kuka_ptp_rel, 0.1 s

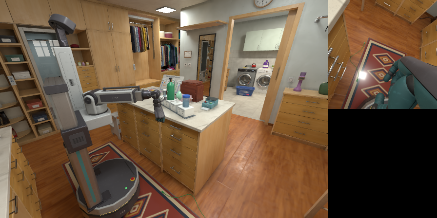R joints 44 93 36 -7 -86 58, 438 -368 951, 12 46 -88, -17 -87 -47, 11, tips 17 27 104, 17 70 105, 6 36 87, -9 31 79, -18 32 70. Torso joints 652. Base. Camera -150 -1196 1475, 56 73 -39, 79 -62 -3

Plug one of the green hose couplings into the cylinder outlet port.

PTP_REL {A1 0.01, A2 -0.19, A3 0.0, A4 0.00, A5 0.19, A6 0.02}
SET_torso({t1 -8.6})
